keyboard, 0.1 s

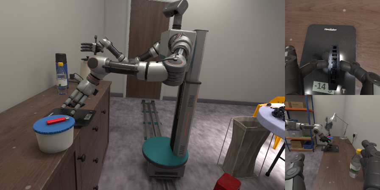R -374 63 1238, 6 7 -100, -99 -11 -6, 126, tips 0 -75 145, 23 74 147, 0 74 147, -23 74 147. L -308 310 717, -53 83 -16, -8 13 99, 19, tips 0 22 129, 23 -89 140, 0 -15 130, -23 -87 141. Camera 372, 3 30 95, 100 -8 0

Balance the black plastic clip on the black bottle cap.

L> a5 f5 s7 x15
